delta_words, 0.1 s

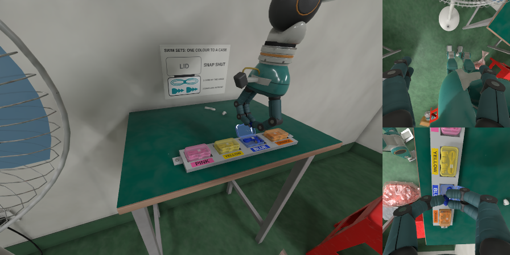R 154 177 306, -7 100 4, -42 -6 91, 4, tips 0 -12 129, 12 8 130, -12 10 131. L -226 -69 -103, 0 100 0, 70 0 71, 126, tips 0 75 145, 12 -74 147, -12 -74 147. Base. Head -45 31. Camera 248, 0 51 86, 100 0 0

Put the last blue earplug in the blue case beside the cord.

R right 6 down 17 near 1 ccw 1 close 3t500502499i500500500m500497499 L left 1 away 1 tipaway 0 B500500500
